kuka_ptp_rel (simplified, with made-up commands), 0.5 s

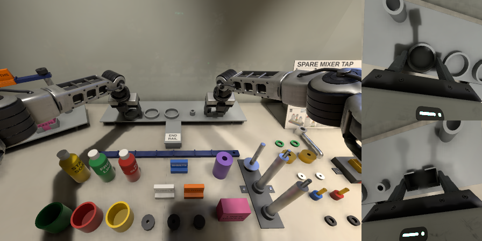R joints 89 15 -115 48 -86 54 -144, 659 -162 57, 34 0 -94, 0 -100 0, 78. L joints 79 26 -90 52 -105 62 -150, 656 233 57, 35 0 -94, 2 -100 0, 71. Torso joints 454. Base. Head 0 42. Camera 124 0 484, 74 0 -67, 0 -100 0

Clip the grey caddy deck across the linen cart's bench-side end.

R: PTP_REL {A1 6.32, A2 1.72, A3 -0.81, A4 4.36, A5 2.62, A6 3.68, A7 0.73}
R: GRIP(67.6)
L: PTP_REL {A1 4.97, A2 2.17, A3 0.90, A4 4.34, A5 1.25, A6 5.54, A7 0.97}
L: GRIP(60.6)
SET_torso({t1 -1.0})
